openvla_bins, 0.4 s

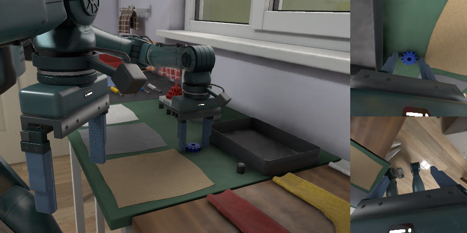R -125 73 390, -3 95 32, -23 30 -92, 110. L 47 66 776, -3 95 32, -90 12 -43, 56. Base. Camera 327, 3 -95 -32

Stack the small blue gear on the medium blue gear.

128 128 128 128 128 128 255 128 130 128 129 128 128 62 128 128 128
